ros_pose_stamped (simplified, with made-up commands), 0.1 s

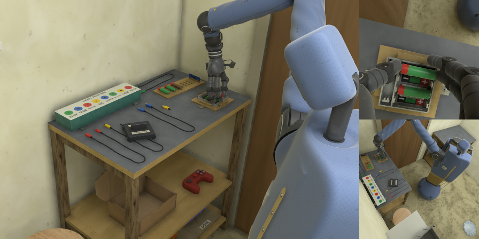R 346 -885 49, -23 12 -96, 31 95 4, 51, tips 0 -42 176, 15 23 175, -15 40 178. Base. Camera 257 765 858, 14 -86 -50, -98 -19 6
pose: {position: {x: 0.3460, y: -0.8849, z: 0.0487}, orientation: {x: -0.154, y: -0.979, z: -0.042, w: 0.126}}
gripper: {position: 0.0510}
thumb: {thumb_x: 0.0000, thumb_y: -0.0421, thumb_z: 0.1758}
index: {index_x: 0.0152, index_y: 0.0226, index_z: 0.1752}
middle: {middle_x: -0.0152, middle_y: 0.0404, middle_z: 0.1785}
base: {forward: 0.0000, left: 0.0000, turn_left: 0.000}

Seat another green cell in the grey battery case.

pose: {position: {x: 0.3468, y: -0.8841, z: 0.0528}, orientation: {x: -0.154, y: -0.979, z: -0.044, w: 0.126}}
gripper: {position: 0.0549}
thumb: {thumb_x: 0.0000, thumb_y: -0.0445, thumb_z: 0.1758}
index: {index_x: 0.0152, index_y: 0.0256, index_z: 0.1752}
middle: {middle_x: -0.0152, middle_y: 0.0429, middle_z: 0.1785}
base: {forward: 0.0000, left: -0.0001, turn_left: 0.000}
